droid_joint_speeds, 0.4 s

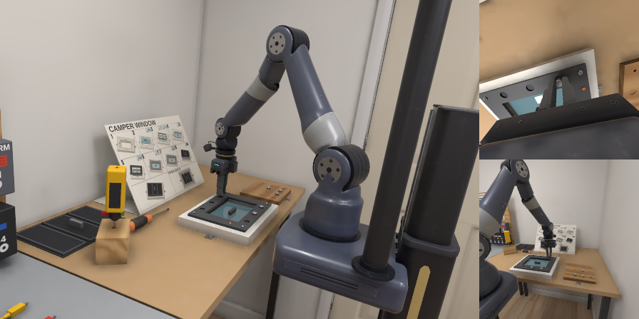R joints 20 42 96 0 41 -21, 458 -148 62, 0 0 -100, 2 -100 0, 14. Torso joints 532. Base. Camera -28 899 481, 37 -90 -25, -91 -40 11

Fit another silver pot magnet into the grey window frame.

[0.00, 0.05, 0.00, 0.00, -0.05, 0.00, 1.00, 0.000, 0.000, 0.000, 0.000]
